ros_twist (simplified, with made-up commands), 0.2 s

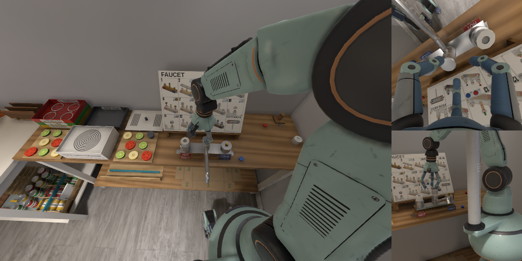R 366 135 175, 0 1 -100, 94 34 0, 56, tips 0 -36 146, 31 18 146, -31 18 147. Base. Camera 43 202 689, 56 -7 -82, -12 -99 0

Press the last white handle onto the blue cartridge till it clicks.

twist: {linear: {x: -0.018, y: -0.217, z: 0.057}, angular: {x: -0.03, y: 0.04, z: 0.07}}
gripper: {position: 0.056}
thumb: {thumb_x: 0.000, thumb_y: 0.000, thumb_z: 0.000}
index: {index_x: 0.000, index_y: 0.000, index_z: 0.000}
middle: {middle_x: 0.000, middle_y: 0.000, middle_z: 0.000}
cmd_vel: {linear: {x: 0.000, y: 0.000}, angular: {z: 0.00}}
